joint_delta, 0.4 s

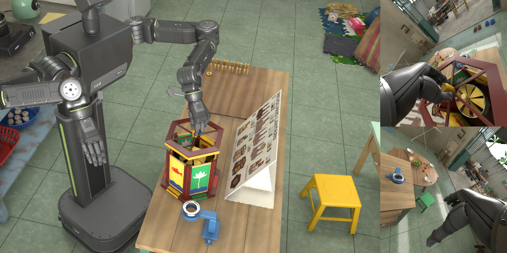R joints 167 77 -147 129 -101 81 -114, 432 -340 1199, 0 0 -100, 94 -34 -1, 81, tips 13 -10 103, 18 89 104, 3 90 105, -11 90 102, -24 88 86. L joints 99 29 -95 101 69 -64 53, 554 11 1112, 0 0 -100, -90 44 0, 16, tips 13 -24 105, 20 -53 106, 5 -52 105, -9 -35 48, -18 -34 44. Torso joints 792. Base. Camera 1157 -877 2102, -43 61 -67, 79 62 6

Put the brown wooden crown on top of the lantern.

R499501499501498499501500t500500500 L469499488491486519507485t500492497i499505499m500502499r500500500l500500501 T501 B500500500
